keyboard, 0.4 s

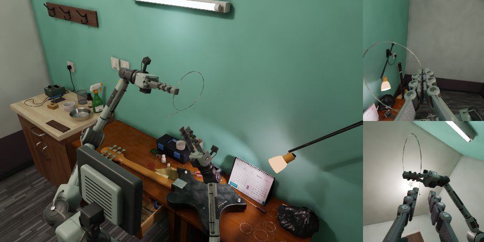R 34 581 879, -50 -84 22, -57 50 65, 24. L -18 395 868, 79 1 -61, -57 -34 -75, 0. Camera 1788, 2 52 86, 100 -3 0

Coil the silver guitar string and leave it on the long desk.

R> a14 r16 w11 i12 q1 j13 L> d3 r15 k2 j1 x1
